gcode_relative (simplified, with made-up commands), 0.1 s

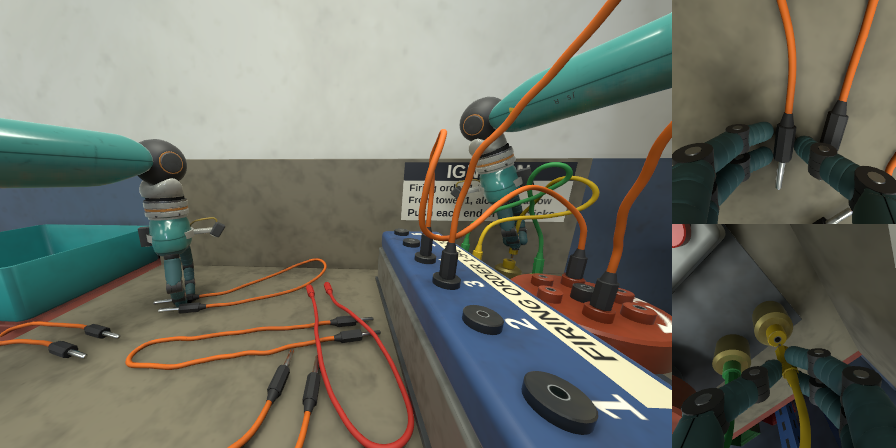R 590 -384 940, -5 -38 -92, 74 -64 22, 1, tips 0 -9 145, 12 9 147, -12 10 147. L 590 248 849, -1 1 -100, -91 -41 0, 17, tips 0 17 146, 12 -17 147, -12 -17 147. Base. Head -4 13. Camera 200 -7 1071, 97 -7 -23, -7 -100 0

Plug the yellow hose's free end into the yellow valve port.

T1 G91 G1 X0.0 Y0.1 Z-3.7 A0.0 B0.0 C0.0 S0.1
T2 G91 G1 X-0.4 Y0.9 Z0.1 A0.0 B0.0 C0.0 S8.3
T2 M100 (thumb) 0.0 -2.0 0.0
T2 M100 (middle) 0.0 1.9 0.0
